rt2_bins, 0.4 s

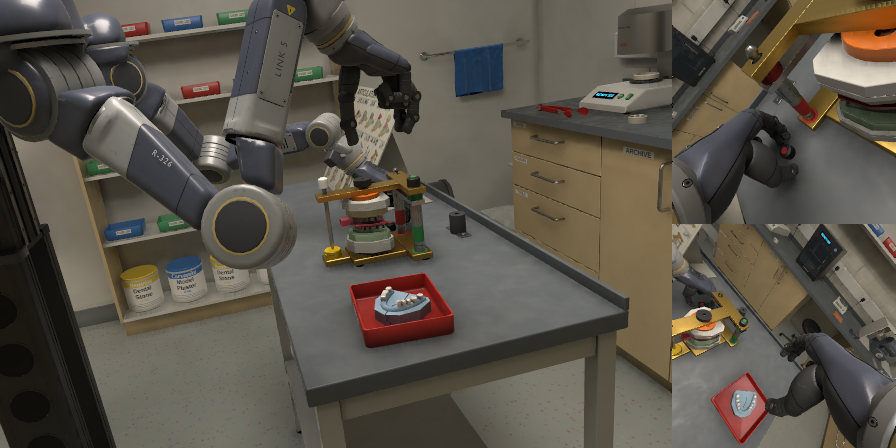R 486 -202 273, 0 0 -100, 95 33 0, 70, tips 15 4 124, 24 89 125, 6 90 125, -10 40 66, -21 39 60. L 577 134 16, 0 0 -100, -93 37 0, 38, tips 15 -20 124, 24 -73 125, 7 -73 125, -10 -40 66, -22 -39 60. Base. Camera 285 -940 393, 16 94 -31, 97 -21 -13

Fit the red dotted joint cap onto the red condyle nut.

0 128 128 128 127 128 128 70 128 128 128 128 128 128 128 128 128 128 128 128 128 128 128 128 128 128 128 128 128 160 128 126 128 128 129 128 128 129 128 128 128 128 128 128 128 128 128 128
